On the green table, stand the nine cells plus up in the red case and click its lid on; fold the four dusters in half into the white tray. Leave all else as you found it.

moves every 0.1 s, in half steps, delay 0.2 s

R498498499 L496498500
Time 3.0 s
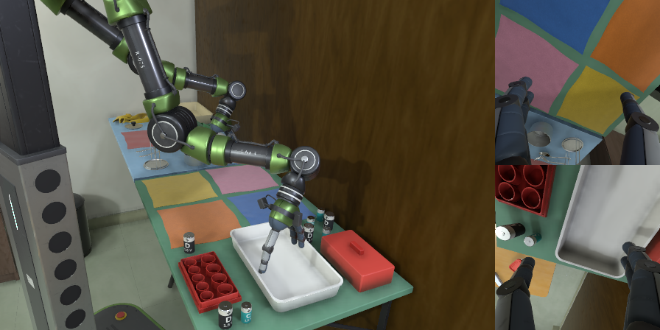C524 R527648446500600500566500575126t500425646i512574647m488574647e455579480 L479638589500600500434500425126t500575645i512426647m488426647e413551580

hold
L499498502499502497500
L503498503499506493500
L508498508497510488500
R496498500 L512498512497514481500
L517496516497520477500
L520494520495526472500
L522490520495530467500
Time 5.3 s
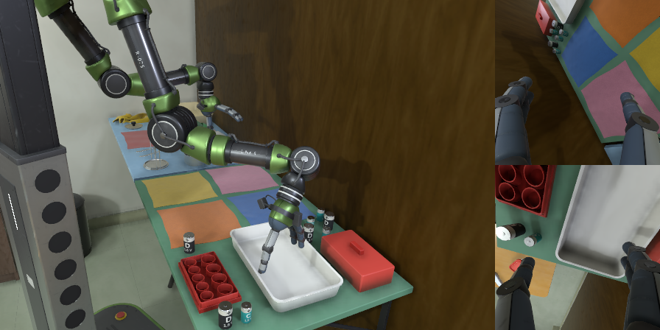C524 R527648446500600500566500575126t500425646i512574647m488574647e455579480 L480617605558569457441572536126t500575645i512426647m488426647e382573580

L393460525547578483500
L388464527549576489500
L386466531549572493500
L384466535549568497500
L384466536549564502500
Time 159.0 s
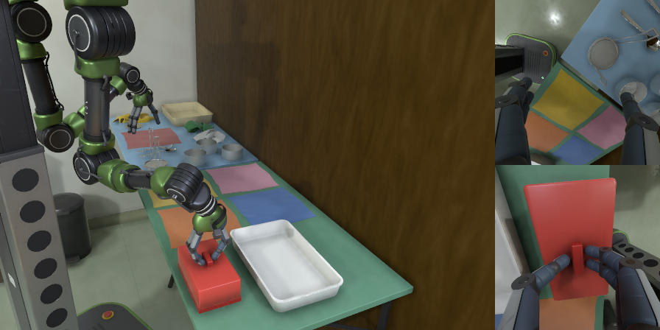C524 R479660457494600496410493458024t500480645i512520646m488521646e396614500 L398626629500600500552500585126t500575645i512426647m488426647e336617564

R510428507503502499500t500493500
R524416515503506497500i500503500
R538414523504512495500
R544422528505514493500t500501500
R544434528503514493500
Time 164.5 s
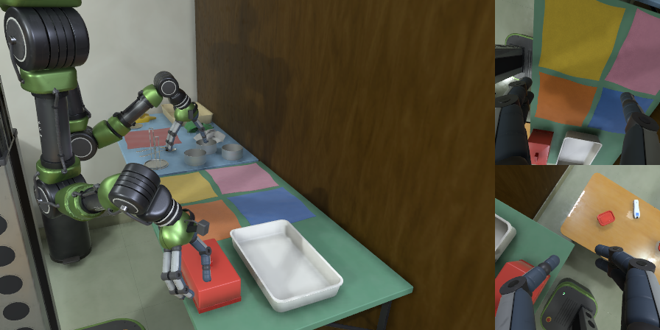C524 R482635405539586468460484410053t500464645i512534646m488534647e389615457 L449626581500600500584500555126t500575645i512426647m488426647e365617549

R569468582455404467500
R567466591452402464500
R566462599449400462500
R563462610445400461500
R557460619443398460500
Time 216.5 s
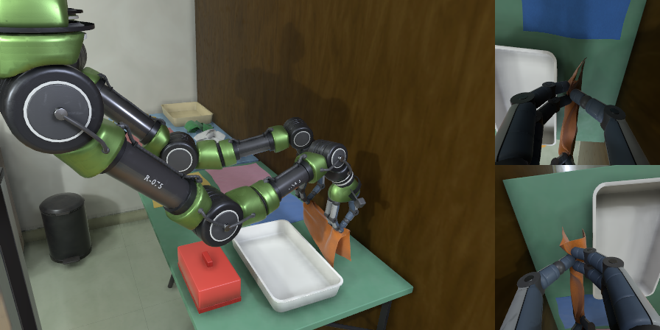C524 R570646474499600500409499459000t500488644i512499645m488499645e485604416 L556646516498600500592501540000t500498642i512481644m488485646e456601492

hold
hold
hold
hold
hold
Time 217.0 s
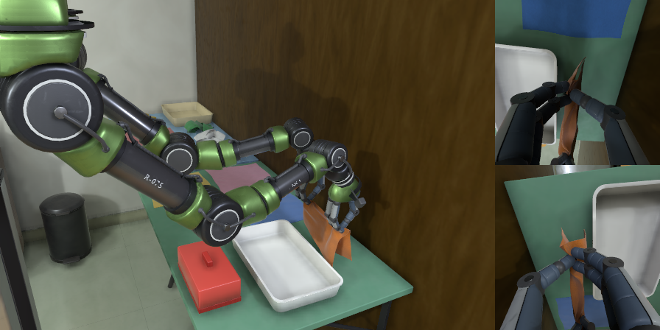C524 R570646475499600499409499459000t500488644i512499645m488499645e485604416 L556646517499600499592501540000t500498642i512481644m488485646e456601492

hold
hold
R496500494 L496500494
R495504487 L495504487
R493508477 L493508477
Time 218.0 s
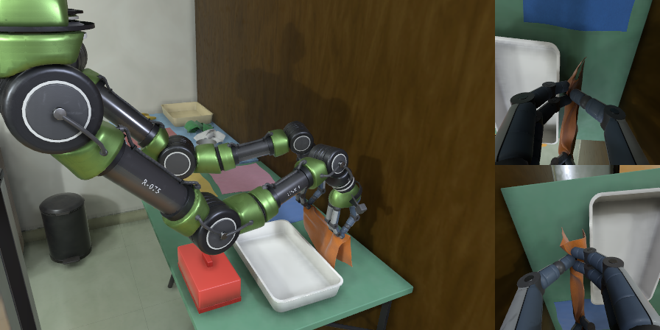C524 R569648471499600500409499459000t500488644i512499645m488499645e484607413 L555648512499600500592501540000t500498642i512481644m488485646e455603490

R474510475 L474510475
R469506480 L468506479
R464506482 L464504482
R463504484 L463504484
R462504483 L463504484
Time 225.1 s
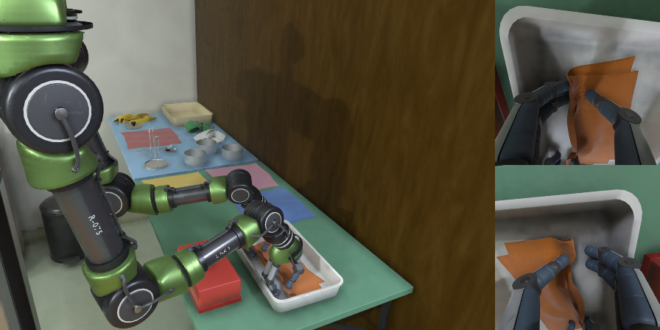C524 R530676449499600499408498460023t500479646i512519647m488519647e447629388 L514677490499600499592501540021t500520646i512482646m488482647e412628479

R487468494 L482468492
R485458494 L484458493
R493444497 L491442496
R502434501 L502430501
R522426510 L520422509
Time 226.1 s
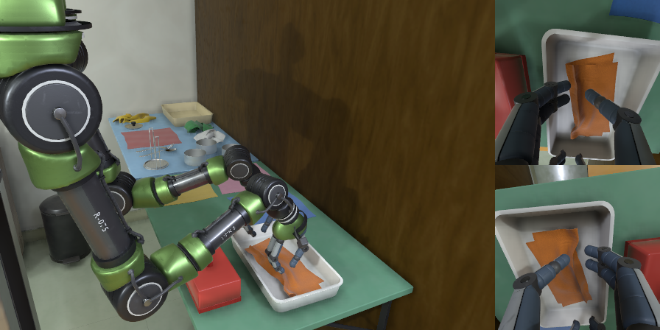C524 R532658451499600499408499460022t500480646i512519647m488519647e452627392 L515658490499600499592501540021t500520646i512482646m488482647e417626480

R507492503
hold
hold
hold
hold
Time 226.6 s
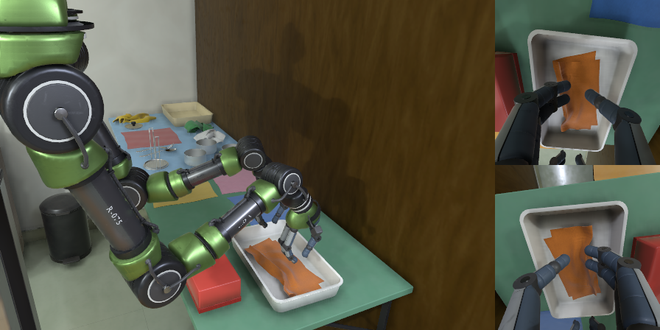C524 R539653453499600499408498460022t500480646i512519647m488519647e459625397 L522653493499600499592502540021t500520646i512482646m488482647e424624481

hold
R500500500 L498500499
L498500499
hold
hold
R501506498499500502500t500492500i500508500m500508500
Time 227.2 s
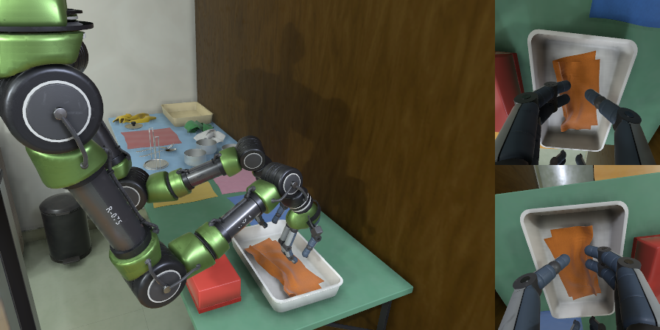C524 R539653453499600499408498460022t500480646i512519647m488519647e459625397 L522653493499600500592501540021t500520646i512482646m488482647e424624481

R504516495498502504500t500487500i500513500m500513500
R510528493498504505500i500511500
R515538491497506507500
R517544490496506509500
R518546488496506509500
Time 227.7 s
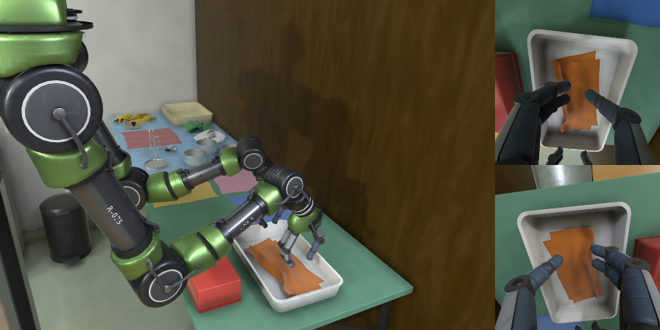C524 R541657453496600498408495462046t500468646i512530647m488531647e460624397 L522653493499600499592501540021t500520646i512482646m488482647e424624481

R518548488496506509500
R516548489497506507500
R510548491498506505500
R507548494
R502544496
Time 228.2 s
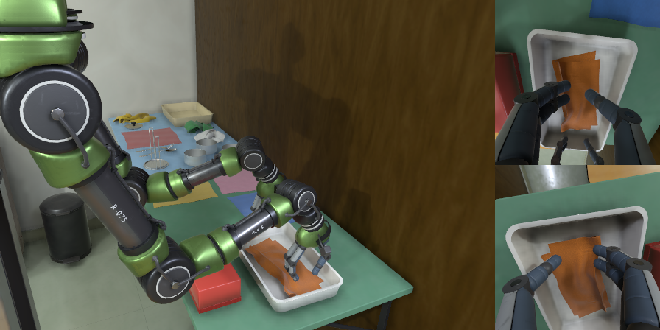C524 R545668451489599495407488466047t500467646i512531647m488532647e464623398 L522653493499600500592501540021t500520646i512482646m488482647e424624481

R500536500
R498526499
R498518499
R498510499
hold
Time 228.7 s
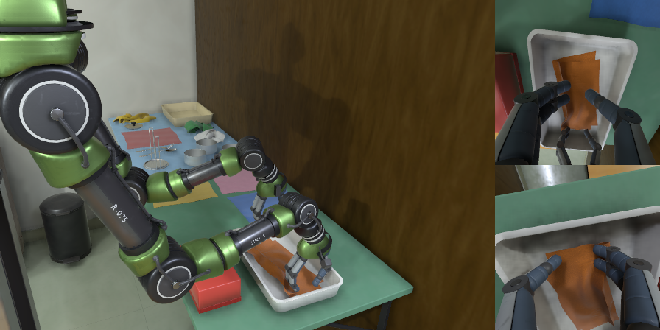C524 R545675450489599495406488467047t500467646i512531647m488532647e464623398 L522653493499600500592501540021t500520646i512482646m488482647e424624481

hold
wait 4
R496496498
hold
hold
hold
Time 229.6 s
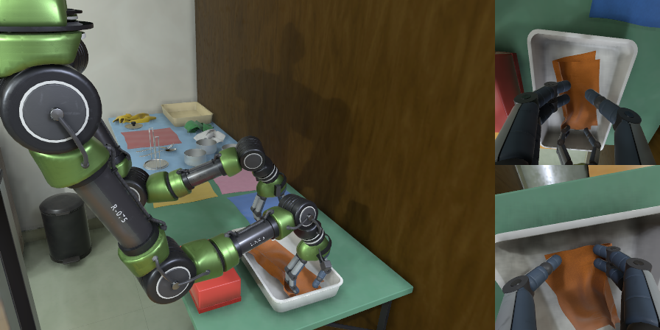C524 R545676450489599495406488467047t500467646i512531647m488532647e463623398 L522653493499600499592501540021t500520646i512482646m488482647e424624481

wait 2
R498500499
R498502499
R498504499
R498504499
R497504501
R497504501
hold
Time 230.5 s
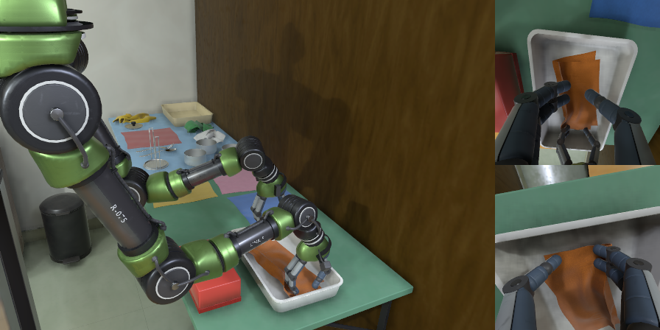C524 R545676450489599495406488467047t500467646i512531647m488532647e463623398 L522653493499600499592501540021t500520646i512482646m488482647e424624481

R498502499
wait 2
R502502501
R505502504
R508500506
R509500508
R509500508
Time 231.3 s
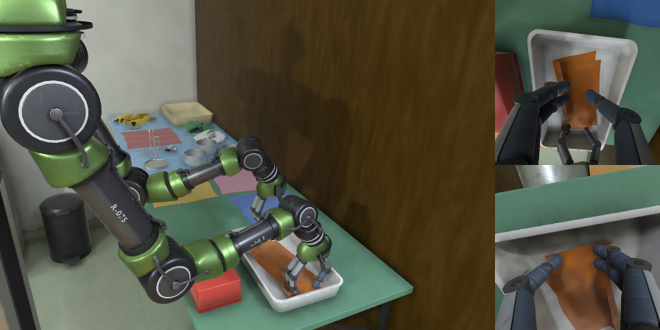C524 R545676451489599495406488467046t500469645i512531647m488532647e464623398 L522653493499600500592501540021t500520646i512482646m488482647e424624481

R509500508t500498500
R510500507
R512500507
R512500507t500498501
R510500507
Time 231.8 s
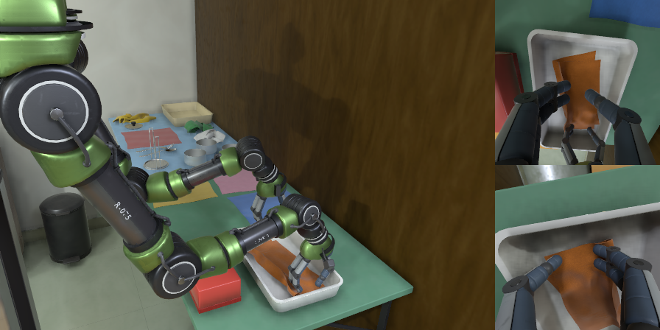C524 R548676453489599495406488467046t500468645i512531647m488532647e466621400 L522653493499600500592501540021t500520646i512482646m488482647e424624481

Rt500498501
hold
R499492502t500497500
R497480501
R491460500t500497500
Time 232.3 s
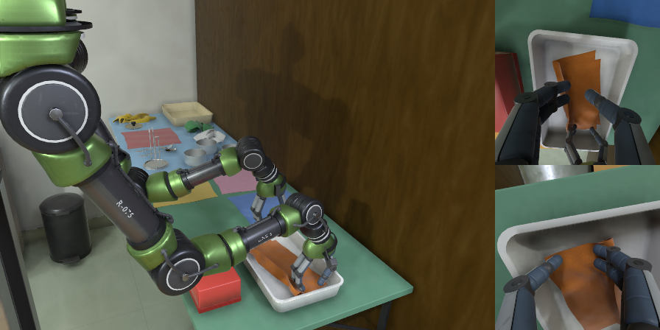C524 R549676453489599495406488467046t500469646i512531647m488532647e468621401 L522653493499600500592501540021t500520646i512482646m488482647e424624481

R482440501t500499500
R473422501t500501500
R466414503
R463416504
R465426504t500501500
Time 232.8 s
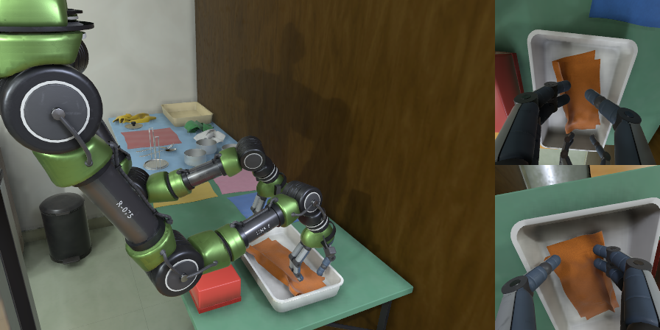C524 R546664454489599495406488467048t500466646i512531647m488532647e466621401 L522653493499600499592501540021t500520646i512482646m488482647e424624481

R475450502
hold
R494490499
hold
hold
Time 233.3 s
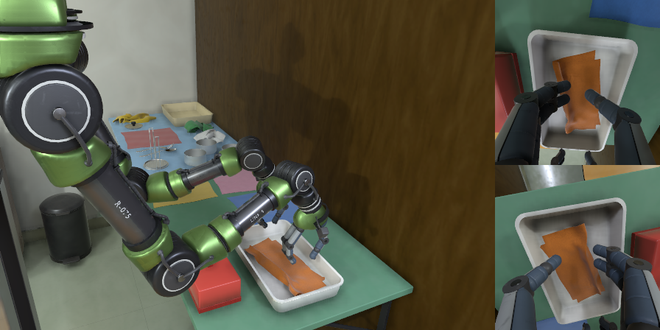C524 R542655454489599495406488467047t500467646i512531647m488532647e465622401 L522653493499600499592501540021t500520646i512482646m488482647e424624481

hold
B500503500
B500510500
B500522500
L496500505498500499500 B500534500
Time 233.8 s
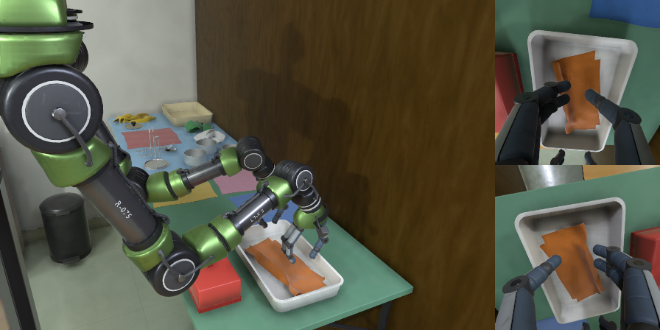C524 R542655455489599495406488467047t500467646i512531647m488532647e465622401 L522653494499600500592501540021t500520646i512482646m488482647e424624481

B500545500
B500553501
B499560501
B499564501
B500566500
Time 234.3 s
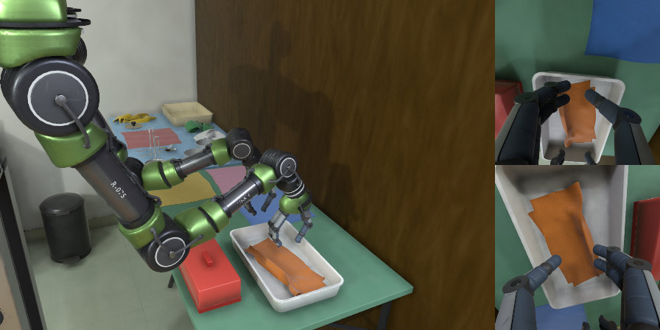C524 R533655475489599495407488467047t500467646i512531647m488532647e457621419 L513653514499600499592502540021t500520646i512482646m488482647e416624498

B500566500
B500565501
B500561501
B500554501
B499546500
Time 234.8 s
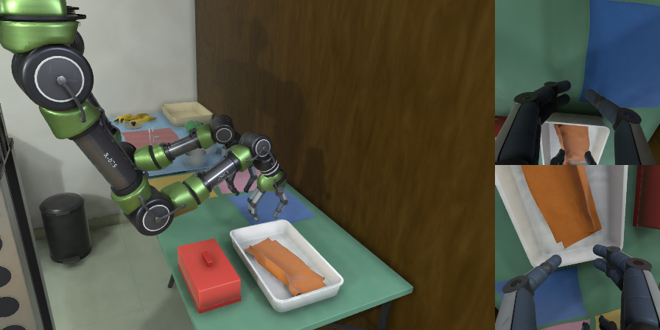C524 R517655511489599495407488466047t500467646i512531647m488532647e441622457 L497653549499600499591502540021t500520646i512482646m488482647e400624536

B499536500
B500525500
B500513501
hold
hold
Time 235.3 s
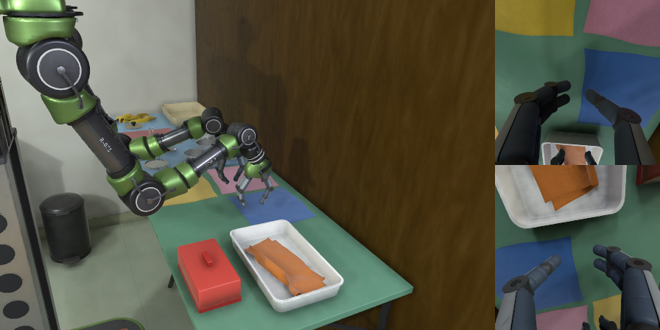C524 R510654526489599495407488466047t500467646i512531647m488532647e434622471 L490653565499600499591501540021t500520646i512482646m488482647e393624551

hold
hold
hold
hold
hold
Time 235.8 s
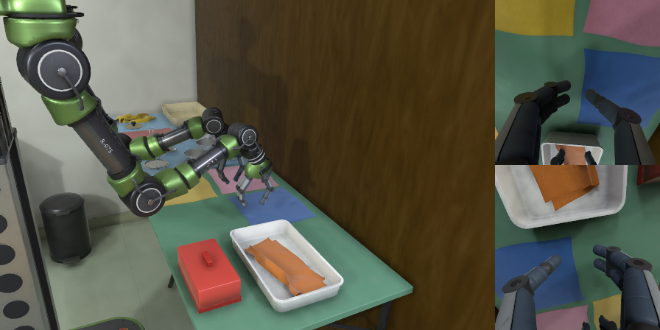C524 R510655526489599495407488466047t500467646i512531647m488532647e434622472 L490653565499600499591501540021t500520646i512482646m488482647e392624552

hold
hold
R507502505t500497500i500503500m500503500 L507502505t500508499i500492500m500492500
R515506511501498498500 L517506512t500516499i500484500m500484500
R528512521502498496500 L530514522t500515500
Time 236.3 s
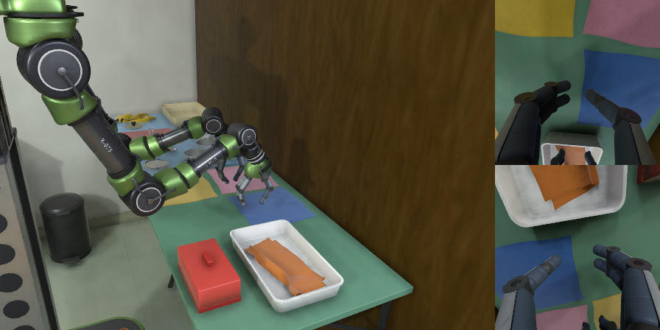C524 R510655526489599495407488466047t500467646i512531647m488532647e434622472 L490653565499600499591502541021t500520646i512481646m488481647e392624552

R537516525502496495500t500499500 L540518528
R544518530503496493500 L547522533
R545520531503496493500 L548522534t500501500
R545520531503496493500 L550522535
R545520533505496493500 L550522535
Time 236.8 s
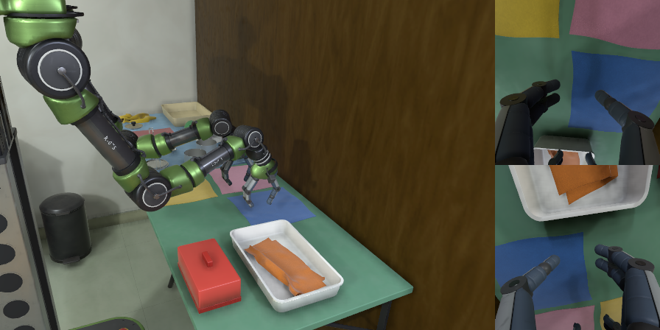C524 R517658531492600496407491464052t500465646i512534647m488534647e437619475 L497657570498600499591502540052t500535646i512466647m488466647e397621553

R545520533505496493500 L550522535
R545522531503496493500 L550522535
R545524531503496493500 L549524532501502498500
R543528527503496493500 L545528531
R536534522 L539536526
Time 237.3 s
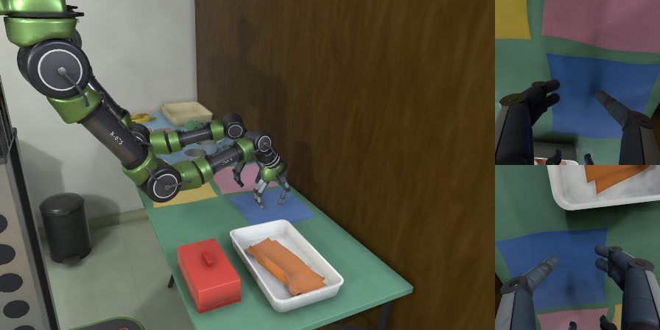C524 R527663538496600498408496461052t500465646i512534647m488534647e443615479 L508662577498600499591502540053t500535646i512466646m488466647e407616557

R528540516 L531542520
R519542511 L523542512
R515538506 L516540509
R509530504 L511530505
R505520502 L505522502
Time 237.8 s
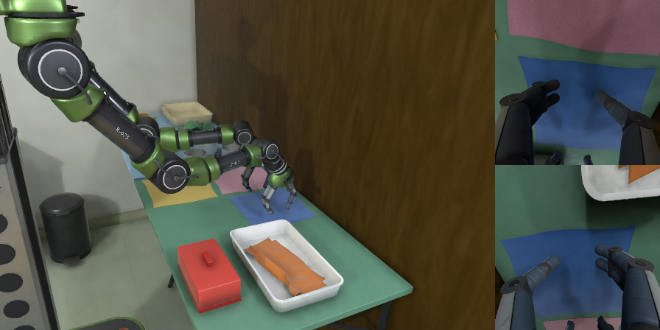C524 R534670542498600499408498460052t500465646i512534647m488534647e449610483 L516670582499600499592502540053t500535646i512466646m488466647e414611559

L504510502
hold
hold
R498498499
hold
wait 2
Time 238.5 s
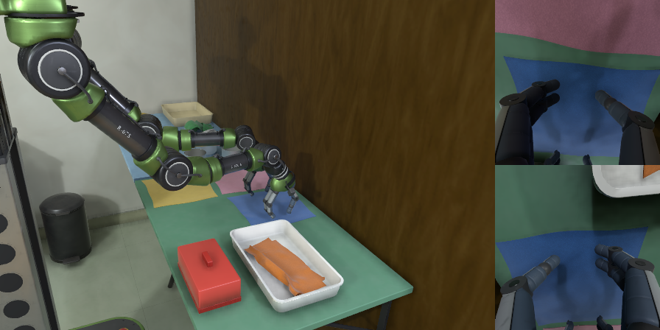C524 R535674542499600499408498460052t500465646i512534647m488534647e450608484 L517674583499600499592501540053t500535646i512466646m488466647e417609560

hold
L496496498
hold
hold
L496498500
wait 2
L498498499
R498500499 L498500499
R498502499 L498502499
R498508499 L498508499
R498512499 L498512499502500501500
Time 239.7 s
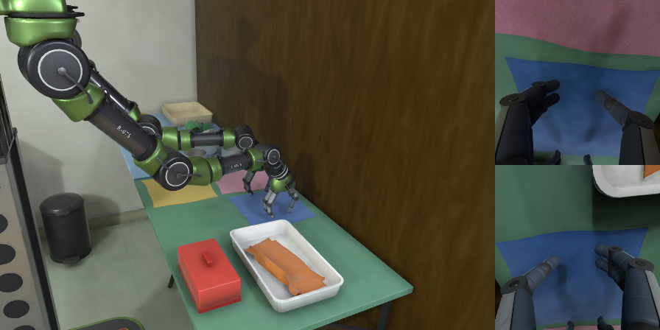C524 R535674543499600499408498460052t500465646i512534647m488534647e451608484 L517674583499600499592501540053t500535646i512466646m488466647e416609560

R498514499 L498516499
R498512499 L498514499
R498510499 L498512499
L498506499
R496504498 L498504499
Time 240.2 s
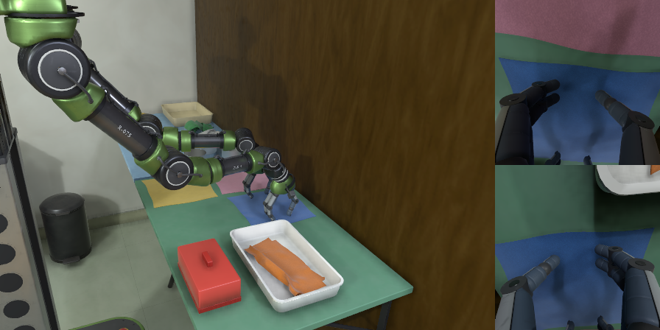C524 R536677543499600499408498460052t500465646i512534647m488534647e451608485 L517677583498600500592502540053t500535646i512466646m488466647e417608560

hold
hold
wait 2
R498500499 L498500499
R498502499 L498502499
R498504499
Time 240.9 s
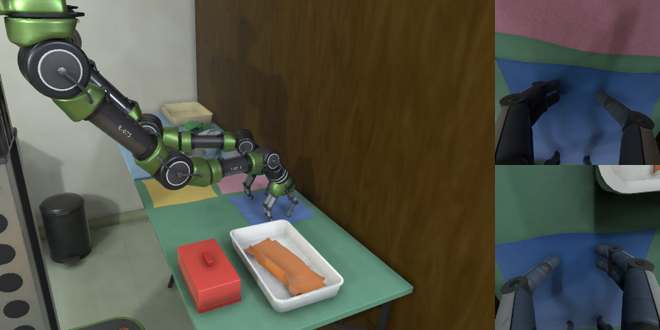C524 R535678542499600499408498460052t500465646i512534647m488534647e451608485 L517678583499600500592501540053t500535646i512466646m488466647e417608560

R498504499 L498502499
R498506499 L498502499
hold
L498504499
R498504499
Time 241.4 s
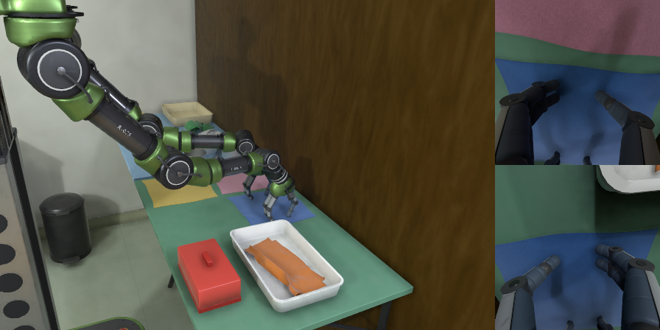C524 R535678543499600499408499460052t500465645i512534647m488534647e451608485 L517678583499600500592501540053t500536646i512466646m488466647e418608560

Rt500499500 L498506499
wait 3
Rt500505500i500495500m500495500 Lt500495500i500505500m500505500
hold
Rm500495500 L496504500
Rt500505500m500495500 Lt500495500i500505500m500505500
R496506498t500505500i500495500m500495500 Lt500495500i500505500m500505500
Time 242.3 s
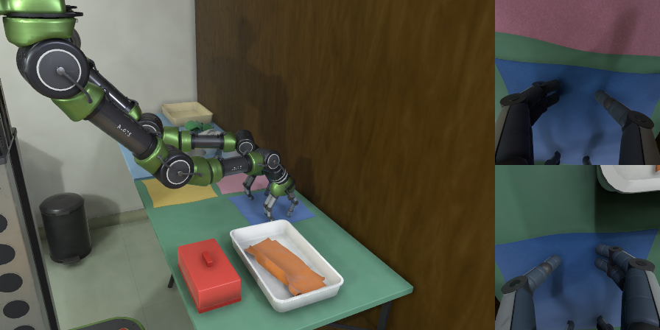C524 R535678543499600499408499460048t500468645i512534647m488532647e452607485 L517678583499600500592501540050t500533646i512468646m488466647e418608560

Rt500505500m500495500 Lt500495500i500505500m500505500
R496506498t500505500i500494500m500495500 Lt500495500i500505500m500505500
Rt500505500m500495500 L498506499t500495500i500505500m500505500
Rt500505500i500498500m500495500 Lt500494500i500505500m500506500
R498504499t500505500i500499500m500495500 Li500505500
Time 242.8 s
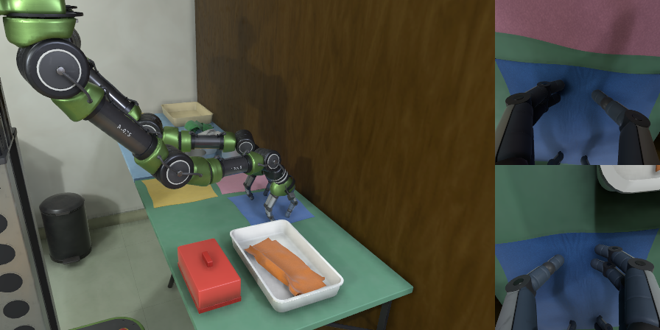C524 R535678543499600499408499460041t500472646i512533647m488525647e451607485 L517678583499600500592501540042t500529646i512474647m488467647e418608560

Rt500506500m500495500 Lt500494499i500505500m500502499
R496506498t500506500m500495500 Lt500494499i500505500
Rt500506500m500495500 L496504498t500494499i500505500m500501499
Rt500507500m500494500 Lt500495500i500501500
Rt500507499 L496504498t500495500
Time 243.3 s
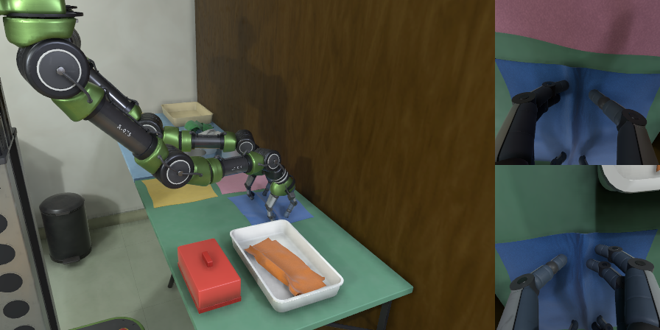C524 R536678543499600500408499460034t500476646i512534647m488520647e452607485 L517678583499600500592501540035t500525646i512479647m488467647e418608560

Rt500507499m500493499 Lt500496500
Rt500507499m500498499 Lt500495500
Rt500506499 L496506500t500495500
Rt500506500 Lt500495500
R496504498t500506500 Lt500494500
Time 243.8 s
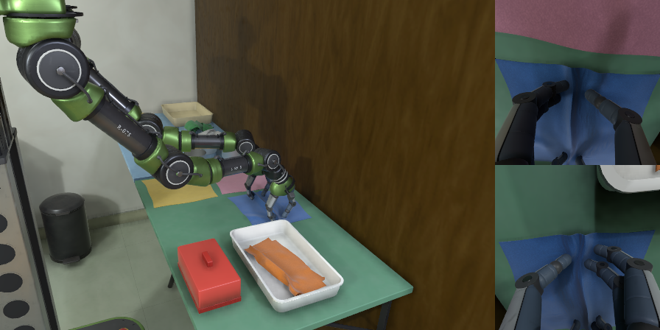C524 R535678543499600500408499460025t500483646i512532647m488517647e451607485 L517678583499600500592501540029t500519646i512479647m488468646e418608560

Rt500506500m500499500 Lt500493499
R495506498t500508499 Lt500493499
Rt500508499 Lt500493499
R493508497t500508499 Lt500493499
Rt500508499 Lt500493499
Rt500508499 Lt500493499
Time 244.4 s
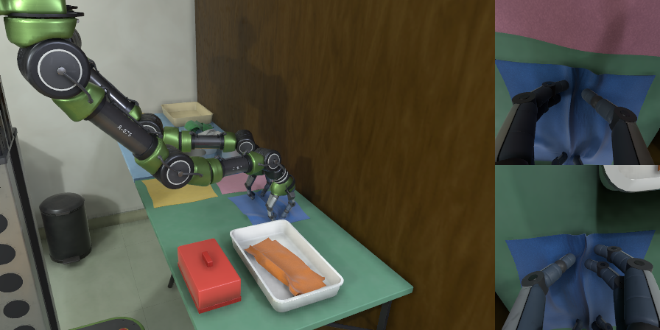C524 R536678543499600500408499460018t500490647i512532647m488518647e451607485 L518678583499600500592500540023t500514646i512479647m488468646e418608560

Rt500506497i500496499m500496499 Lt500493499
Rt500513493i500489498m500489497 Lt500493499
Rt500519489i500483496m500484494 Lt500493499
Rt500518489i500482496m500484494 Lt500493499
Rm500485494 Lt500493499
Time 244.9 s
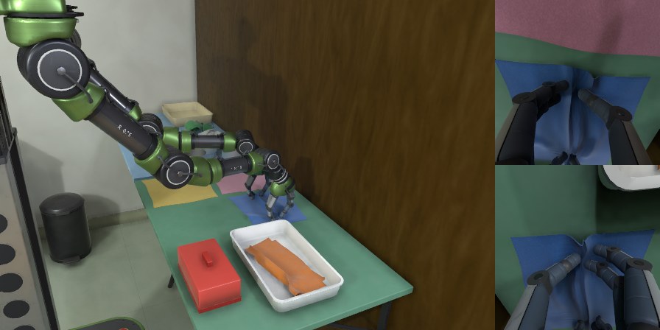C524 R535678543499600500408499460008t500498644i512530646m488515646e451608485 L518678583499600500592500540019t500509646i512479647m488468646e418608560

R499504497t500514492i500492498m500484494 L495508498t500492496i500507498m500506499
Lt500485491i500513496m500513498
Ri500493498 Lt500481488i500518494m500518496
R499506497
Rm500483494
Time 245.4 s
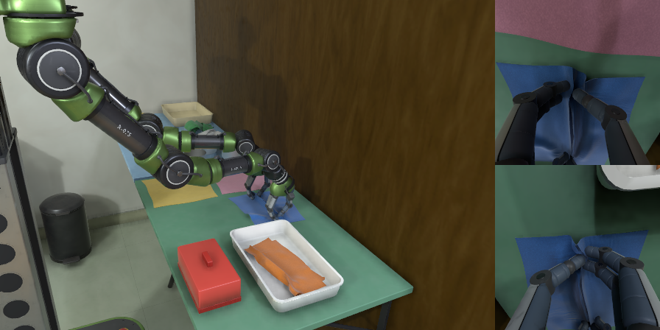C524 R535679543499600500408499460000t500503642i512519644m488514646e451607485 L517679583499600500592501540004t500499642i512483645m488472646e418608560

Li500516495
Ri500492498
hold
hold
Rt500515491
R499504497 L499506502
hold
R499506497i500492497
hold
L497504501
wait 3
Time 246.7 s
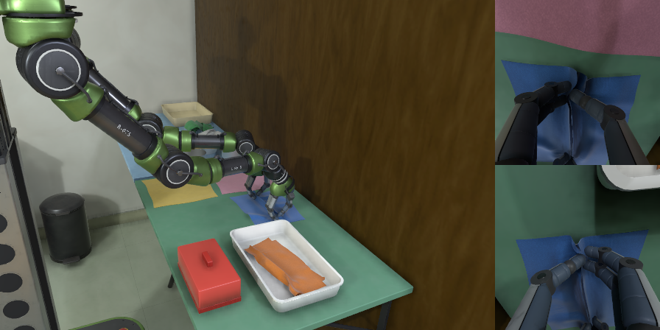C524 R535679543499600500408499460000t500503642i512518645m488514646e452607485 L517679583498600500592502540000t500497641i512483645m488478645e418608560

hold
hold
R499504497 L500506500
hold
hold
R499506497
L497504501
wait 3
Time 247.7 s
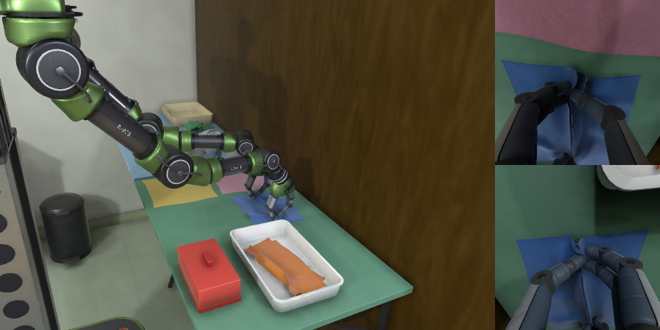C524 R535679543499600500408499460000t500503642i512518645m488514646e452607485 L517679583498600500592502540000t500497641i512483645m488478645e418607560

R499498497 L500496500
R497490497 L500488500
R497478497 L502476501
R497464497m500482493 L502462501t500487493m500508498
R496454498 L500454500
R496452498 L499452502498498499500
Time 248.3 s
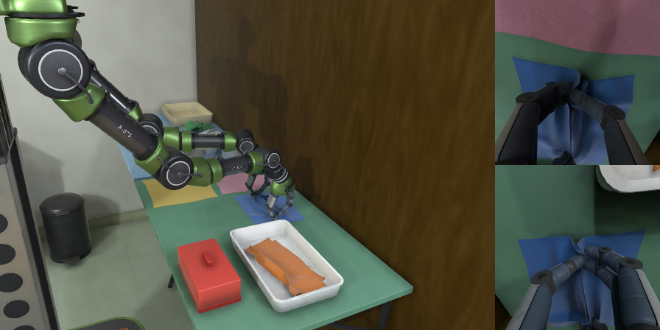C524 R535676543498600500408498460000t500504642i512518645m488514646e451608484 L518676583498600500592502540000t500497641i512484646m488479644e417608560

R498454499 L499454502t500487492i500516494m500509497
R501454498 L501454503m500510497
R503454499 L504454502
R503454499 L504454502
R502454501 L504452502
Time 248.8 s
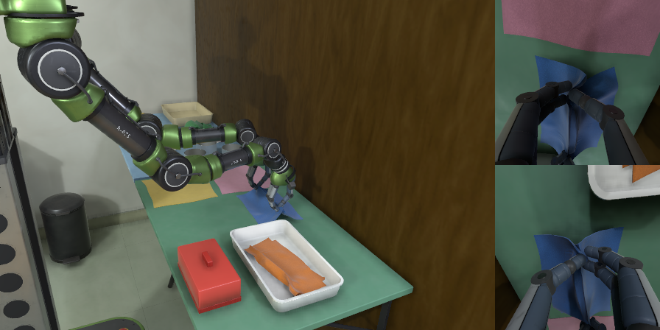C524 R535667543499600500408499460000t500504642i512518645m488513646e450609484 L518667583499600499591501541000t500496642i512484646m488479645e417608560

R502454501 L504452502t500486492
R502452501 L504452502
R502454501 L503454503
R504454502 L505454504i500517494
R505456502 L505454504
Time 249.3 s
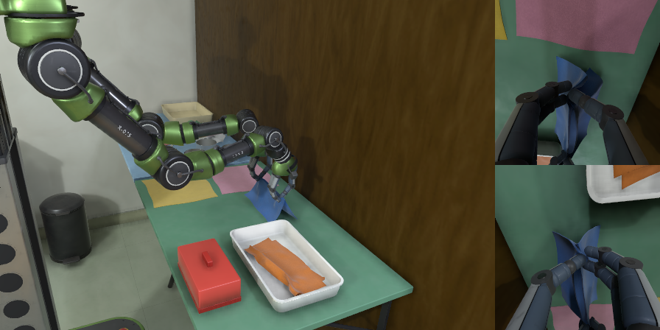C524 R536658543499600500408499460000t500504642i512518645m488513646e451608484 L519658583499600499591501541000t500496642i512483646m488479645e418607561

R509456504 L509456504
R513458506 L511458505
R513464506 L513464506
R511470505 L513470506
R509478504 L509478504
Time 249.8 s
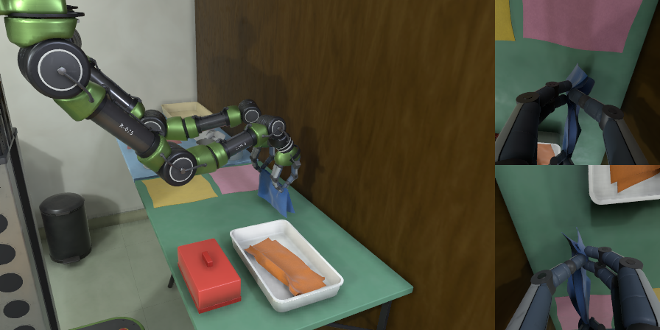C524 R538650544499600500408499460000t500504642i512518645m488513646e453606486 L521649584499600499591501541000t500496642i512483646m488479645e421605561

R505484502 L505482502
R502488501501500498500 L502488501
hold
R498496499
hold
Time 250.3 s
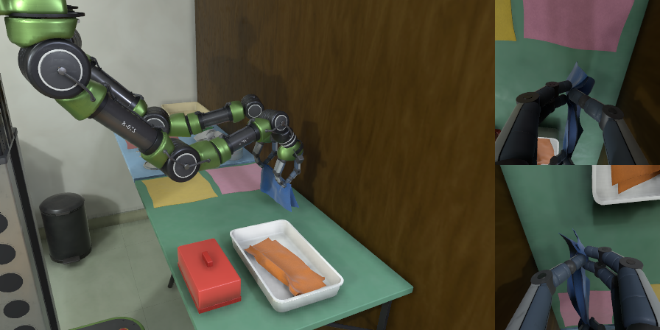C524 R540646545499600500408499460000t500504642i512518645m488513646e455603487 L523646585499600499591502541000t500496642i512483646m488479645e423602562

hold
hold
hold
hold
hold
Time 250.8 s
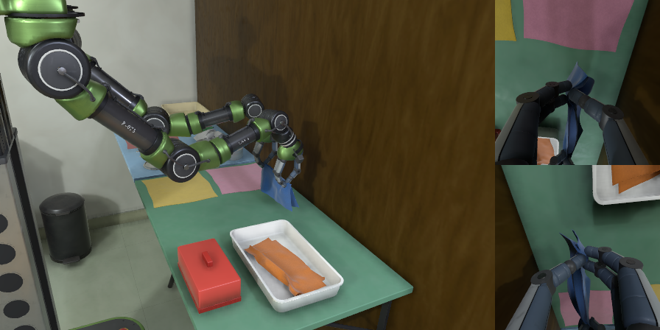C524 R540646545499600500408499460000t500504642i512518645m488513646e455604487 L523646585499600499591502541000t500496642i512483646m488479645e424602562

hold
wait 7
R501498498 L499498502
R504498502 L503498503
R509498504 L507500503501502498500
R511500505 L509500504
